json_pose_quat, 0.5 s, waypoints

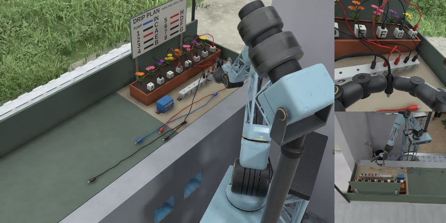R 491 -731 1064, 58 -70 -42, -65 -71 28, 6, tips 0 -17 157, 30 96 176, 0 13 160, -30 94 176. Camera -88 957 2276, 36 -67 -65, -88 -47 0
{"arm": {"position": [0.491, -0.731, 1.064], "rotation": [0.301, 0.808, -0.236, 0.447], "gripper": 0.006, "thumb": [0.000, -0.017, 0.157], "index": [0.030, 0.096, 0.176], "middle": [0.000, 0.013, 0.160], "ring": [-0.030, 0.094, 0.176]}}

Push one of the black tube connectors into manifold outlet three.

{"arm": {"position": [0.590, -0.744, 1.028], "rotation": [0.277, 0.682, -0.305, 0.604], "gripper": 0.000, "thumb": [0.000, 0.000, 0.148], "index": [0.030, 0.095, 0.176], "middle": [0.000, -0.014, 0.142], "ring": [-0.030, 0.095, 0.177]}}
